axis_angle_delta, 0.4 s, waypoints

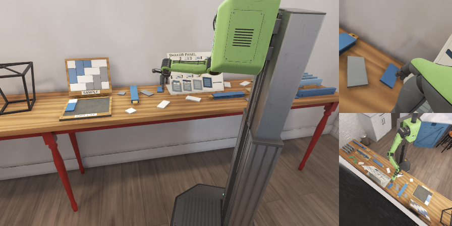R 430 -500 69, 3 -3 -100, 28 -96 4, 96, tips 15 -12 123, 24 106 124, 6 106 125, -10 40 66. Base. Camera 148 777 628, 15 -85 -51, -98 -19 2

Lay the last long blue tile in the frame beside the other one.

position: 3.5 -8.2 -2.0; rotation: -0.37 0.44 -0.82 2.3; thumb: 0.0 0.0 0.0; index: 0.0 -0.1 0.1; middle: 0.0 0.0 0.0; ring: 0.0 0.0 0.0
base: 0.0 0.0 0.0
